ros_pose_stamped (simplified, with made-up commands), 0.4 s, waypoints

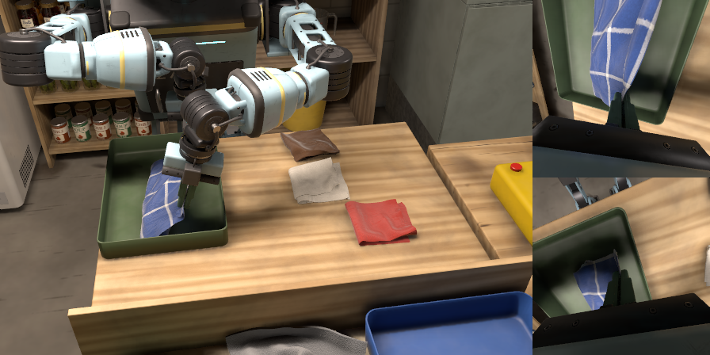R 349 -1 93, -2 3 -100, 11 99 3, 2. L 558 -37 88, -1 -28 -96, 11 95 -28, 2. Base. Camera 1440 21 832, -78 10 -62, 14 99 -1
right_pose: {position: {x: 0.3486, y: -0.0005, z: 0.0934}, orientation: {x: -0.057, y: -0.998, z: -0.016, w: 0.012}}
right_gripper: {position: 0.0020}
left_pose: {position: {x: 0.5579, y: -0.0373, z: 0.0877}, orientation: {x: 0.055, y: 0.989, z: -0.140, w: 0.002}}
left_gripper: {position: 0.0023}
base: {forward: 0.0000, left: 0.0000, turn_left: 0.000}

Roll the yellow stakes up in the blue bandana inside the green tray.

right_pose: {position: {x: 0.3486, y: 0.0218, z: 0.0969}, orientation: {x: -0.063, y: -0.998, z: -0.026, w: 0.012}}
right_gripper: {position: 0.0001}
left_pose: {position: {x: 0.5579, y: -0.0198, z: 0.0884}, orientation: {x: 0.061, y: 0.989, z: -0.133, w: -0.001}}
left_gripper: {position: 0.0000}
base: {forward: 0.0000, left: -0.0003, turn_left: 0.000}
